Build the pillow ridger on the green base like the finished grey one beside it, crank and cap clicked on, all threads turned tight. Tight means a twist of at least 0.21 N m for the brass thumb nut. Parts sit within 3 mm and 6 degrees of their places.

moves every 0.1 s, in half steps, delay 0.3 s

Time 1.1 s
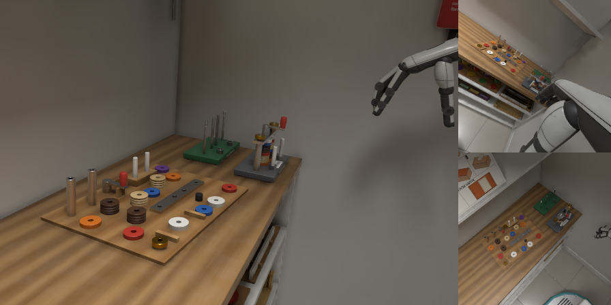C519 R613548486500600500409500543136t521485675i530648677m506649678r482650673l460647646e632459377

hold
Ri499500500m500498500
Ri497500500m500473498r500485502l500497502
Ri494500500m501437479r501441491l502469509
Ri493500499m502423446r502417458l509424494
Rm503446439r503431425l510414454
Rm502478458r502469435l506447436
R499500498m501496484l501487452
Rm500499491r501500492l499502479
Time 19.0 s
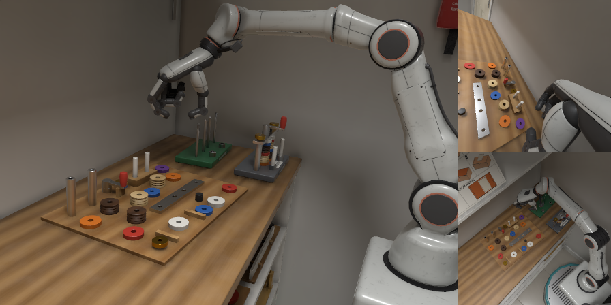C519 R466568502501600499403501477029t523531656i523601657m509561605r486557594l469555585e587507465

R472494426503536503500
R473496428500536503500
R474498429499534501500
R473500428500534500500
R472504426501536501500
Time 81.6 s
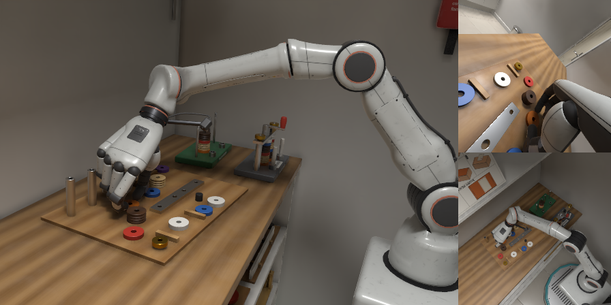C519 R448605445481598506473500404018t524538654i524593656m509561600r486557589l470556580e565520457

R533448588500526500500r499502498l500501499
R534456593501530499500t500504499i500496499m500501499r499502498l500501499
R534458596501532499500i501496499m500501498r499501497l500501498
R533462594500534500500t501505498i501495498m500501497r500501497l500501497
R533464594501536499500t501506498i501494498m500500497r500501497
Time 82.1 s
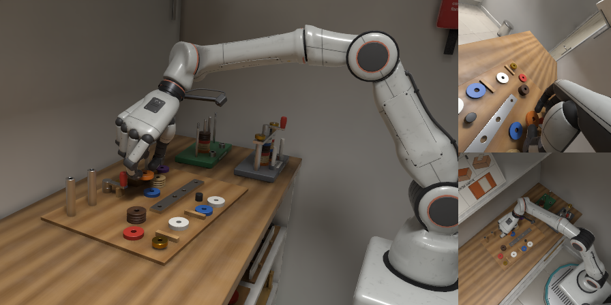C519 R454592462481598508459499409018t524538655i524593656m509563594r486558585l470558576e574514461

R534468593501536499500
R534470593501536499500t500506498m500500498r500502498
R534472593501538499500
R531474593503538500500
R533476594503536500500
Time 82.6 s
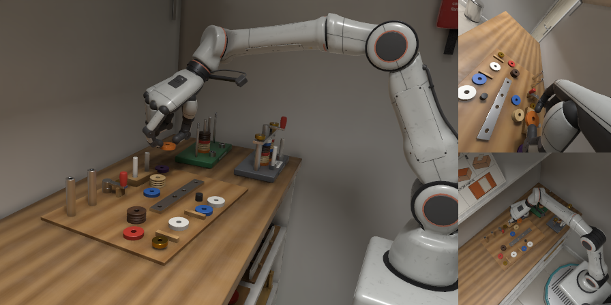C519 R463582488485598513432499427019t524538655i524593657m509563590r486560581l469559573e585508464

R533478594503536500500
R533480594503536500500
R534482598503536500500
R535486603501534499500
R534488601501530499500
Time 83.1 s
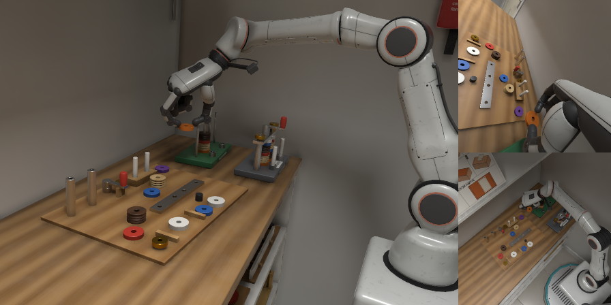C519 R472575515491598517410499456018t524538655i524593657m509564589r486561580l469559573e591506466

R534492598503526500500
R533498594503524500500
R527504575503516500500
R519508555503508500500
R511508530
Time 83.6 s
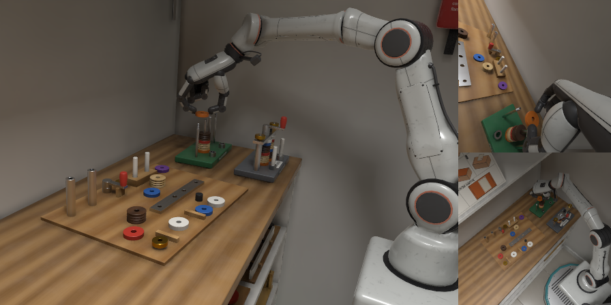C519 R481572543497598518401499485018t524538655i524593657m509564589r486561580l469559573e593507472

R506506513t500505499i501495498
Rt500504499i501496498
R501500499t500503499i501497499m500500502r500499501l501500501
R501500499501500499500m500499504r500499503l501499502
Rm500499504r500499503l501499503
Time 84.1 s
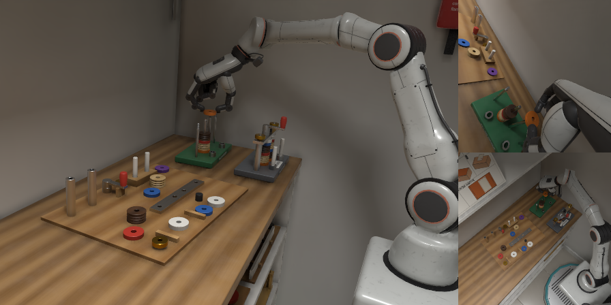C519 R486574556498598519400499493018t524538655i524593657m509564589r486561580l469559573e592509477

Rm500499503r500499503
hold
hold
R500498497
R499498496
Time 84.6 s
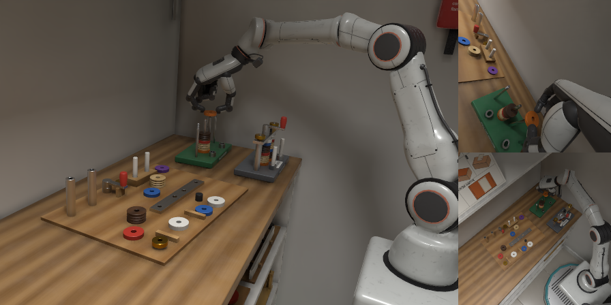C519 R486574557499598520400500493018t524538655i525593657m509562594r486560584l469558576e592509477

hold
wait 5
R503504497
R504510499
R504514499
R503516497497500500500
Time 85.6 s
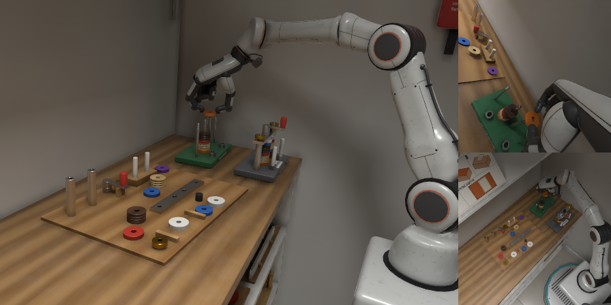C519 R486574556499598520400500493018t524538655i525593657m509562594r486559584l469558576e592509477

R501518501490500501500
R500524503482500500500
R501528504477500499500m500500501
R503530503476500497500t500504499i500496499
R501546501483500493500t500505499i500496498m500501499r499500499
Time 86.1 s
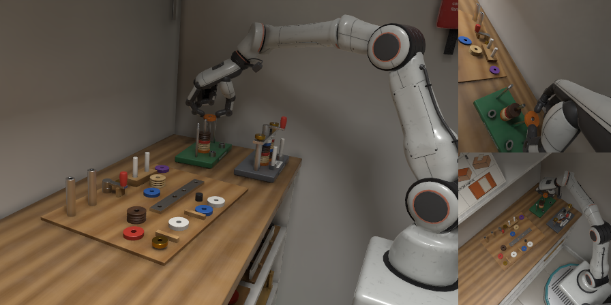C519 R486579556499599515400500493018t524538655i525592657m509562594r486559584l469558576e590511480

R500562500494500490500i500495498m500501497r499501498l500500498
R499568499498500489500i501495498m500501496r499501497l500501498
R500562497499500490500r500501497l500501498
R500546497500500494500m500501498l500501498
R501528499t501506498r500501498
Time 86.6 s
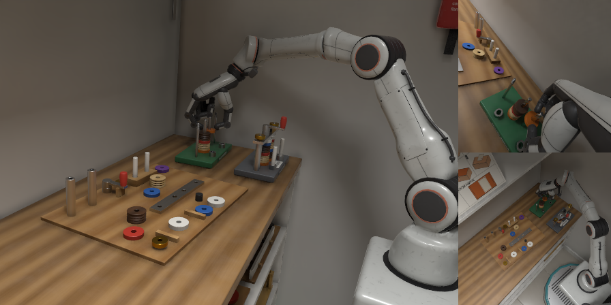C519 R486593556505600500400505492018t524538655i524592657m509563592r485560583l469558575e584518488

R501514499i501494498m500500499
Rt501507498m500500499
Ri501494498
hold
Rt500505498i500496498
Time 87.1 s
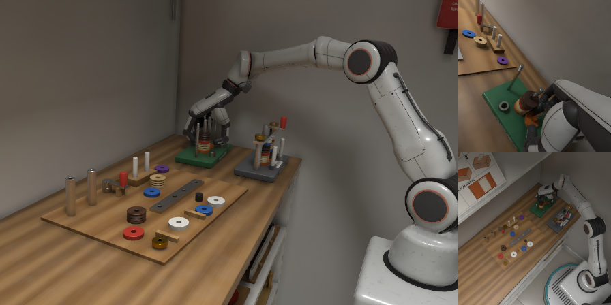C519 R486602556509600500401509493019t524538655i524592656m509564590r486561580l468559572e583520489

Rt500502499i500498499
R501502499t500499500i500501500
Ri500502500
R501496499t500498500i500503501
R501482499t500497500i500503500
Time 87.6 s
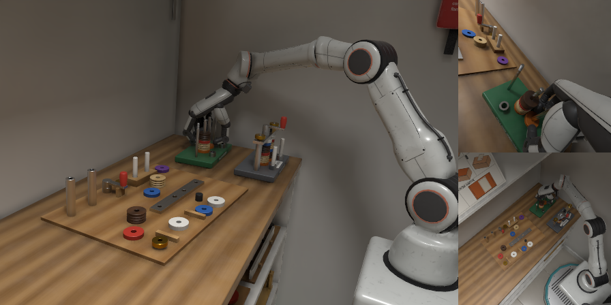C519 R486602556509600500401509493019t524538655i524592656m509564589r486561580l468559572e583520489

R501460499t499494500i499506500m500499503r500499502l500499502
R501432499t499497500m500499508r500500505l500500504
R501414499t500500499i500502501m500499508r500498505l501499505
R501416499i500501500m500500509r500495506l502497508
R502430496t500501500m500499508r500497506
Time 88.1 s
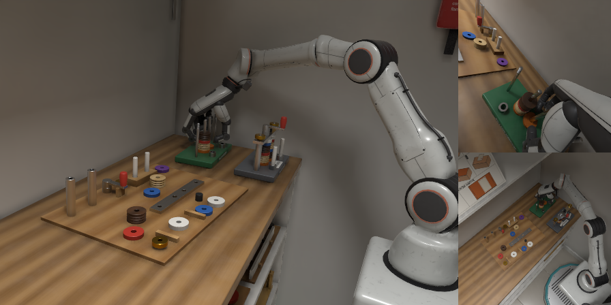C519 R486599556509600500401509492024t524534655i524596656m509564590r486561580l468559573e583519488

R496452477m500499507r500498505l500500504
R489468451r500500503l500500503
R483480424500498500500r500500503
R480488405
R476494398501496501500r500501502
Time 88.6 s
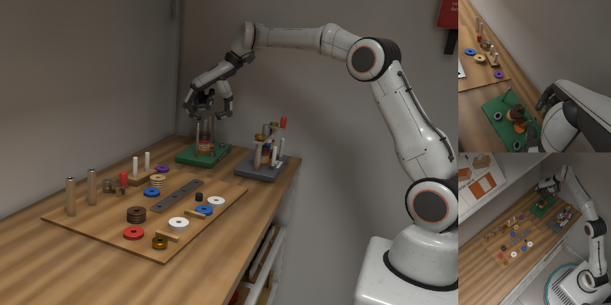C519 R485579553508600500401508493025t523534655i524600656m509562605r486556590l469557582e584516485

R477500395500496503500
R477504395498496504500
R478506399498494504500
R478508399
R478508397499496501500
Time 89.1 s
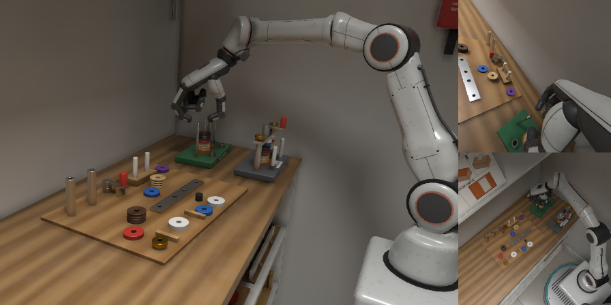C519 R479577529508600501401508490025t523534655i524600656m509562605r486557593l469556584e588509473

R478510397500494503500
R476512398498494504500
R476514398498494504500
R479516398498494504500
R479516398498494504500
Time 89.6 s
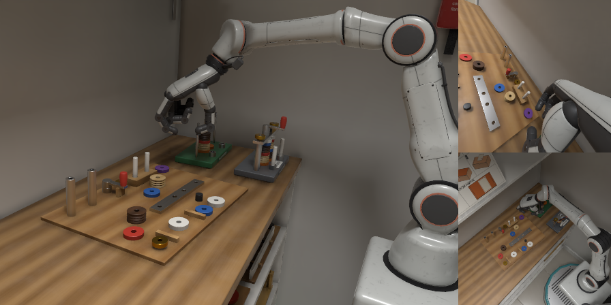C519 R472580498505600501401505485025t523534655i524600656m509562605r486557593l469556584e593504460

R478516399498496504500
R478518402498496504500
R479520401498494504500
R479522401
R479522401497496503500
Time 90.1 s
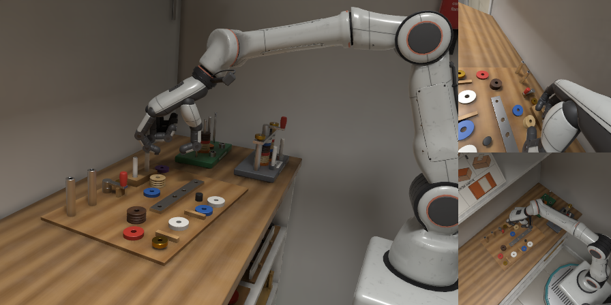C519 R466585472503600501402503481025t523534655i524600656m509562605r486557593l469556584e594503455

R480526405497496503500
R480528411498496504500
R484524431
R490520453
R495516473
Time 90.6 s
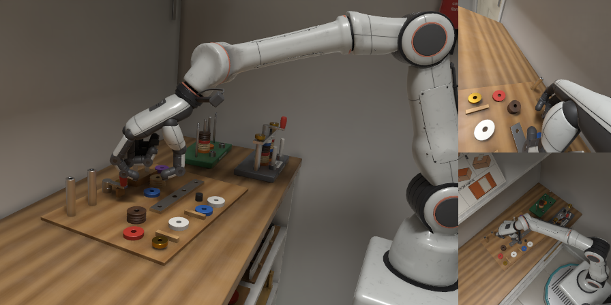C519 R459592445501600500403501477025t523534655i524600656m509562605r486557593l469556584e590504449

R501508489
R501502499
hold
hold
hold
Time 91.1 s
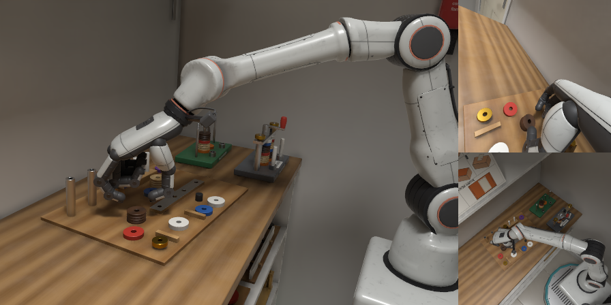C519 R456597432500600500403500476025t523534655i524600656m509562605r486557593l469556584e587505446

hold
hold
R504496502
R505496503
hold
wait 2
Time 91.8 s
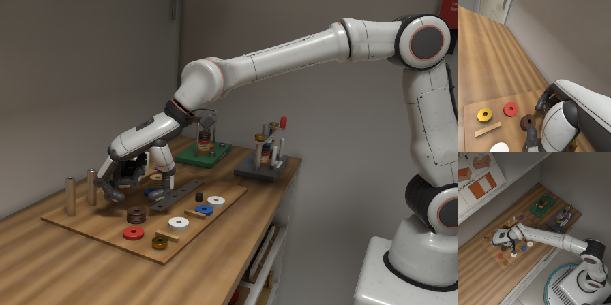C519 R456597432500600500403500475025t523534655i524600656m509562605r486557593l469556584e587505446

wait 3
R501508501
R501520501
R501530501
R503532500
R504526502
R503514500
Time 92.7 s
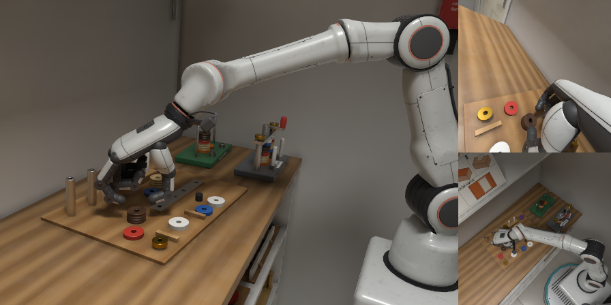C519 R456600433500600500403500475025t523534655i524600656m509562605r486557593l469556584e586506446

R501504501
hold
hold
Rt501504500i500498501
Rt501506500i500495501
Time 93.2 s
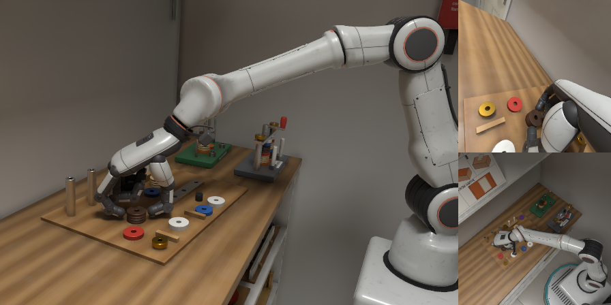C519 R456606433500600500403500476025t523534655i524600656m509562605r486557593l469556584e584506446

Ri500495500
Ri501494500
Rt499498499i500498499
Rt500501498i501497498m500500498r500500498l501500499
Rt500504498i501495497m500499495r500500496l501501496
Rt501505498r500500496
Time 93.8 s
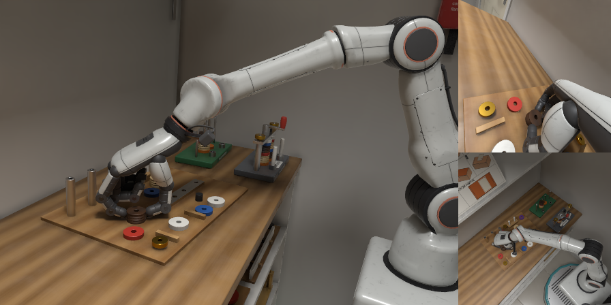C519 R456606433500600500403500476019t524538655i524595657m509562605r486557593l469556584e584506446

R504494502t501506499i501495499m500500495r500500496l501501496
R504482504m500500495r500500496l501501497
R506468513r500501496l500501497
R511456536i500494498m500500496r500501496l500501497
R516450560m500500496r500501496l500501497
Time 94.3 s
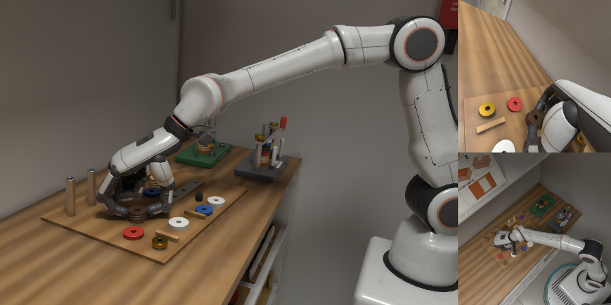C519 R456605433500600500403500476018t524538654i525594656m509561599r486557588l470557579e585506446

R521450578
R523454586m500501496r500501497l500501497
R524458594499502499500
R527460597t501506498m500502498r499502498l500500498
R525464595
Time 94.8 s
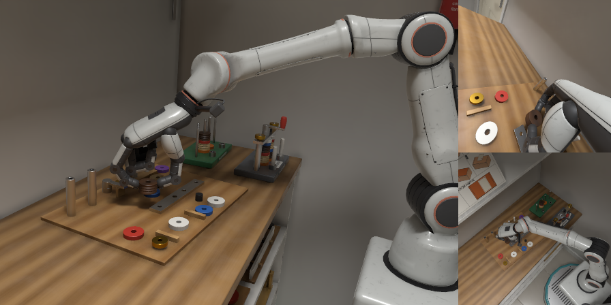C519 R460593447499600500403499476018t524538654i524594656m509561593r486558583l470559575e590504449

R525464598
R527468597501502499500m500501499r500502499
R527470597
R525472598
R525474598
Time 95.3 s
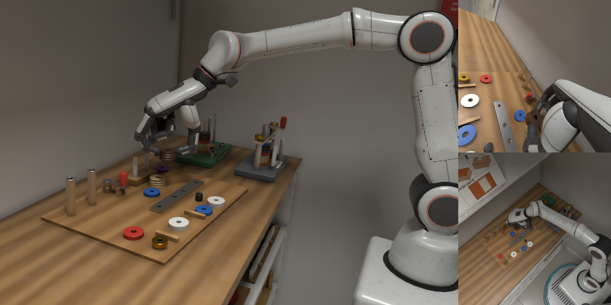C519 R466583474499600499403499476019t525539654i524594656m509563590r486560580l469559573e594503455

R527476599
R527478599501502499500
R527480599
R526482602
R526484602
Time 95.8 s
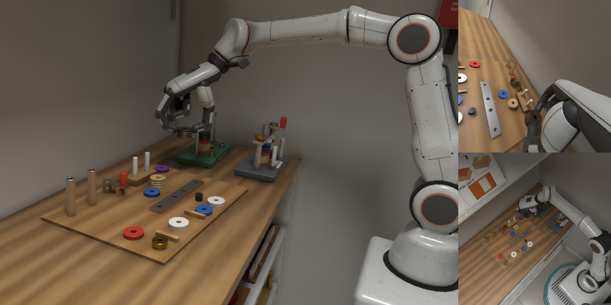C519 R473576501499600500403499477019t525539654i524594656m509564589r486561580l469559572e594504462

R528486601
R528488598500502500500
R528490601
R524496596
R521500591501502499500
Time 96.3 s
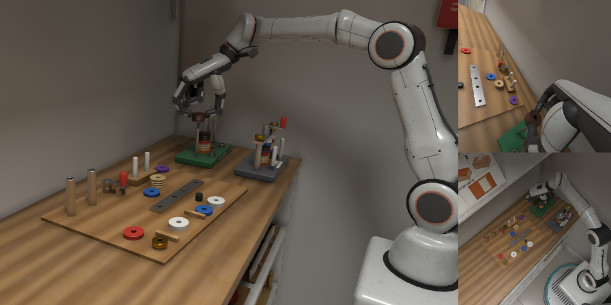C519 R480572529499600500402499478019t525539654i524594656m509564589r486561580l469559572e590509473

R520506573
R514508549
R508508527
R505506512
hold
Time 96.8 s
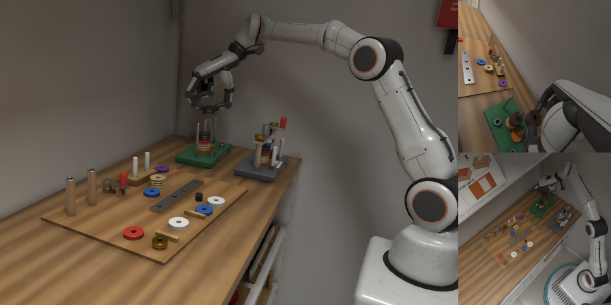C519 R486573554500600499402499479019t525539654i524594656m509564589r486561580l469559572e585519489

hold
hold
R501498499
hold
R500500497
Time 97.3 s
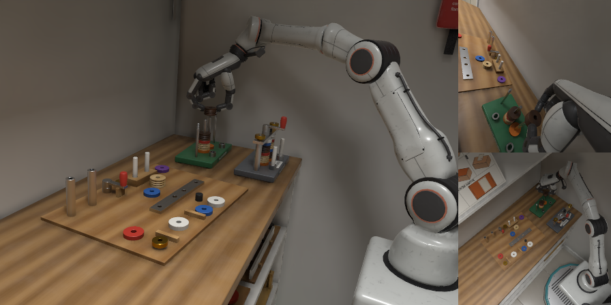C519 R486574556500600500402500479019t525539654i524594656m509564589r486561580l469559572e585519490

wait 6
R502504496
R502510496
R502512496
R502514496
R501528499
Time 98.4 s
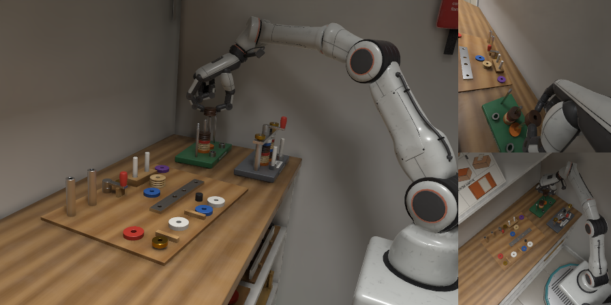C519 R486574556500600500402500479019t525539654i524594656m509564589r486561580l469559572e585519490

R501544499
R501558499
R500562497
R500564497
R500558497
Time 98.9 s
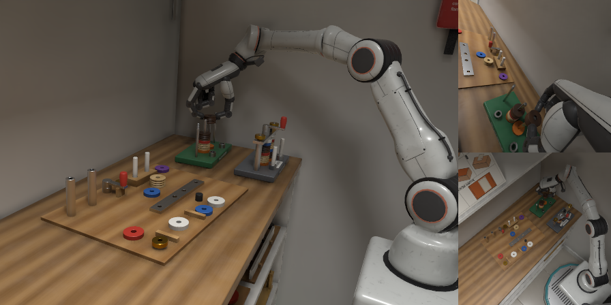C519 R486582556500600500402500479019t525539654i524594656m509564589r486561580l469559572e585519489

R501542499
R501526499
hold
R501500499
hold
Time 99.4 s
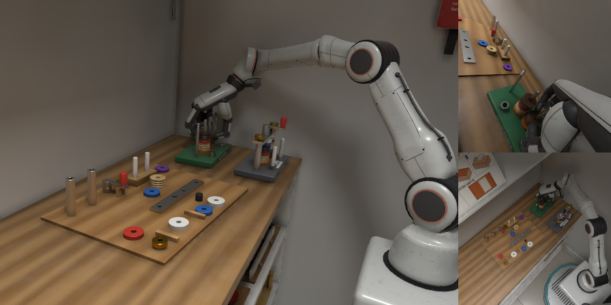C519 R486598556500600500402500479019t525538654i524593656m509564589r486561580l469559572e584520490

hold
Rt500504499i501497499
R500500497t500501500i500499500
Rt500499500i500501500
R501498499t500499500
R501482499t500498500i500502500
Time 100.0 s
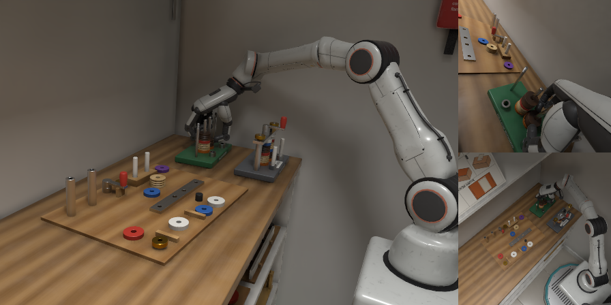C519 R486599555500600500402500479020t525538654i524593656m509564589r486561580l469559572e584520490

R501462499t500498500i500502500
R501432499t500497500i500503500
R501412499t500499500m500500501r500500501l500500501
R502414490
R503428473i499501500m500498507r500497504l501497503
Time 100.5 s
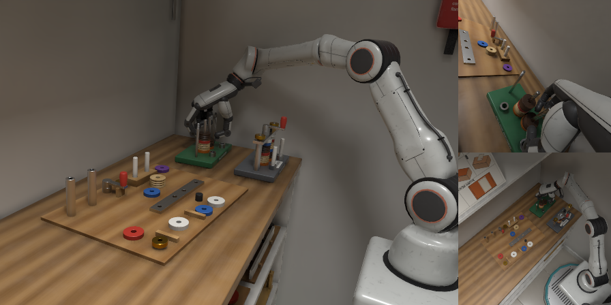C519 R486594555500600500402500479024t524535655i524596656m509564589r486561580l469559572e585519490

R504446441500504500500t499500500m500499508r500498504l501499504
R505462412500510500500m500500508r500498509l501498508
R505480397500514500500m500500508r500499508
R505494394499514499500m500499507r500499507l500500504
R506506393499516499500m500499505l500500502
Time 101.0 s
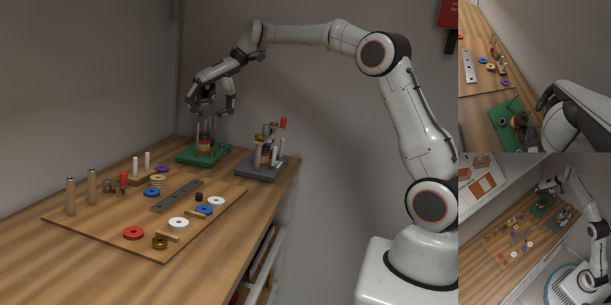C519 R486574544499600500401499483025t524534655i524598656m509563598r486559586l469557578e590511479

R508510394500516500500r500499502l501500502
R508514397500516500500
R505518397500518500500m500500501r500500501l501499502
R506522396500520500500
R506524396500518500500
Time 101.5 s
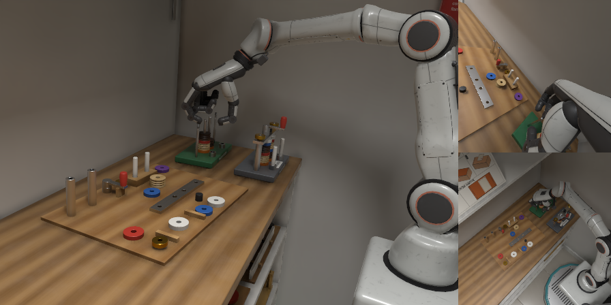C519 R488576518500600500400500497025t523534655i524598656m509562605r486557593l470556583e601502463

R506526398500518500500
R505528400500518500500
R506530398497518500500
R506532401497518500500
R506534401500518500500
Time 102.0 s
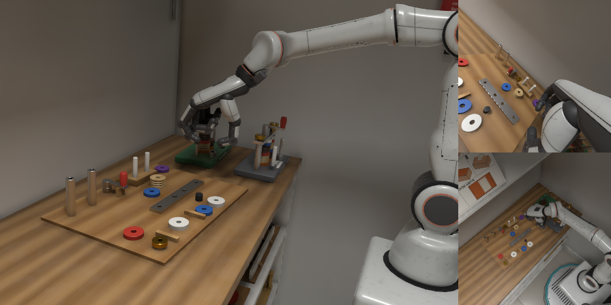C519 R489583489500600501401500515025t523534655i524598656m509562606r486557594l470555585e615499449

R504536403500516500500
R506538407499512501500
R505540412497510500500
R504532432497508500500
R503526452
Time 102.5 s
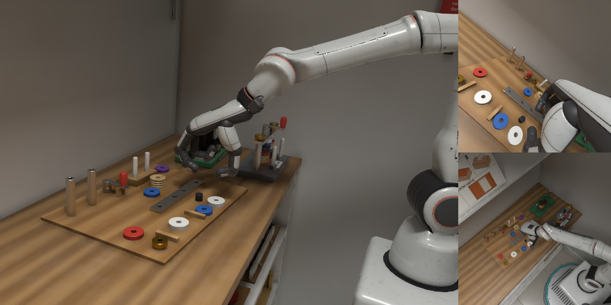C519 R490593462500600501405500531025t523534655i524598656m509562606r486557594l470555585e622498446

R502518475
R501512489
R502506496
hold
hold
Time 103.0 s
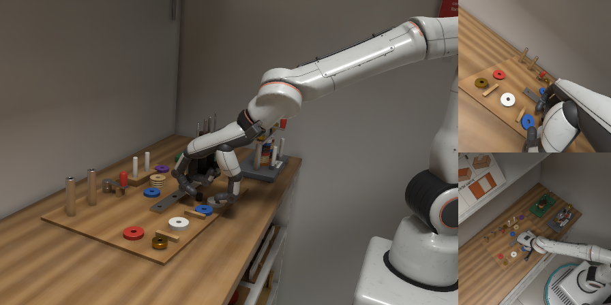C519 R491600447500600500406500535025t523534655i524598656m509562606r486557594l470555585e620498446

hold
hold
hold
R501498504
hold
hold
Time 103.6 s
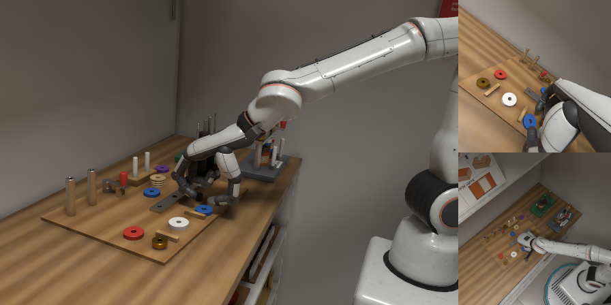C519 R491601447500600500406500535025t523534655i524598656m509562606r486557594l470555585e620498446

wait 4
R503510500
R503520500
R501528501500502500500
R501528501
R501522501
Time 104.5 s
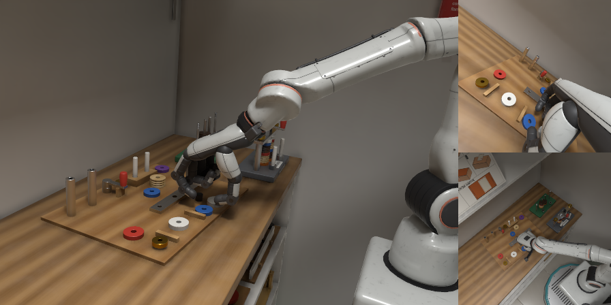C519 R491602447500600500406500535025t523534655i524598656m509562606r486557594l470555585e620498446

R501514501
R501506501i500501500
hold
hold
R503504500t501506500i500497501
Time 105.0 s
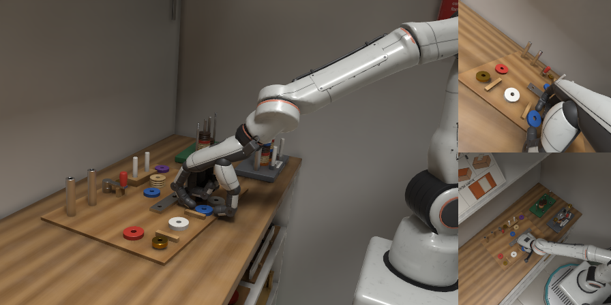C519 R491608447500600500407500536025t523534655i524598655m509562606r486557594l470555585e617499446

hold
hold
Rt500499500i500500501
Rt500500499i500498500m500500498r500500498l500500499
Rt500503498i501496499m500499495r500500496l501500496
R503496503t500505499i501495499r500500496
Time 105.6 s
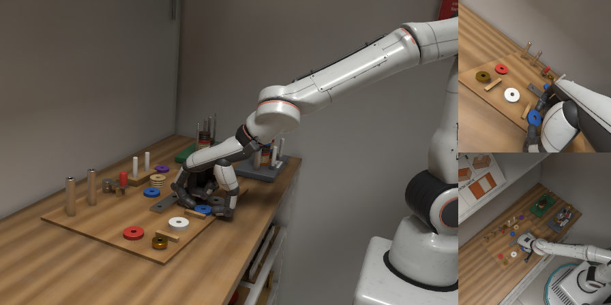C519 R491608447499600500407499536019t524538655i524596656m509562606r486557594l470555585e617499446

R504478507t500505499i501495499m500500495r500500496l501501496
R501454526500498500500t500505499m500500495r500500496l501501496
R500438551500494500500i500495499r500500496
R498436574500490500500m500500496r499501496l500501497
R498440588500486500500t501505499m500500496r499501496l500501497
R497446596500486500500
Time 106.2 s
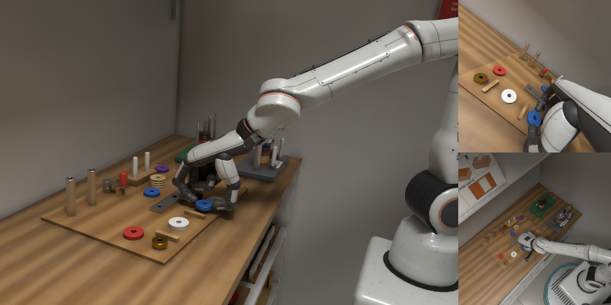C519 R491602451500600500406500535018t524539654i524595655m509561597r486557587l471556578e620498446

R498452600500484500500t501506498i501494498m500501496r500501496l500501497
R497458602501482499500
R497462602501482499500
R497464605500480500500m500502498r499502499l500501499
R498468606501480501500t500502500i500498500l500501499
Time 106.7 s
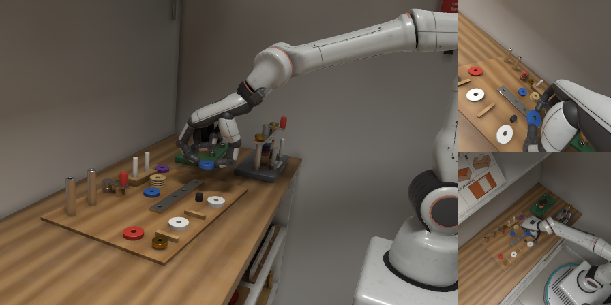C519 R490588474500600499403500523018t524539654i524595656m509562592r486558582l470558575e621498446

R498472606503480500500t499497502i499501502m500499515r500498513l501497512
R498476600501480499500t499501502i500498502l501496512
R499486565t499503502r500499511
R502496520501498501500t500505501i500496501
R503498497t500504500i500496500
